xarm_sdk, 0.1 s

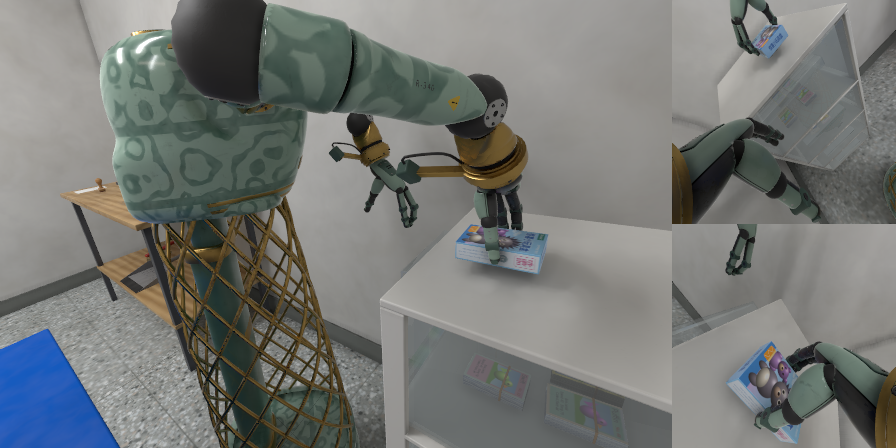R 381 -318 257, 13 -12 -98, 71 71 1, 62, tips 13 2 105, 18 76 105, 3 77 105. L 298 -53 215, -12 12 -98, -69 70 17, 81, tips 13 10 103, 18 -89 104, 3 -90 105. Camera 139 -664 446, 7 93 -36, 99 -11 -9
right.set_servo_cartesian([381.5, -317.9, 256.7, 179.6, 10.3, 134.9])
right.set_gripper_position(652)
right.move_thumb(12.7, 2.2, 104.9)
right.move_index(17.8, 76.3, 105.5)
right.move_middle(3.0, 77.0, 104.9)
left.set_servo_cartesian([298.1, -52.6, 214.5, 170.0, -0.1, -135.1])
left.set_gripper_position(850)
left.move_thumb(12.7, 10.5, 103.3)
left.move_index(17.8, -89.0, 104.3)
left.move_middle(3.4, -89.8, 105.1)

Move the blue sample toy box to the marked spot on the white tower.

right.set_servo_cartesian([361.0, -326.2, 238.1, 180.2, 10.0, 135.0])
right.set_gripper_position(499)
right.move_thumb(13.3, 21.2, 104.4)
right.move_index(17.2, 63.8, 105.5)
right.move_middle(3.2, 70.7, 104.3)
left.set_servo_cartesian([297.9, -52.9, 214.6, 170.0, 0.0, -135.1])
left.move_thumb(12.7, 10.3, 103.3)
left.move_middle(3.1, -89.7, 105.2)
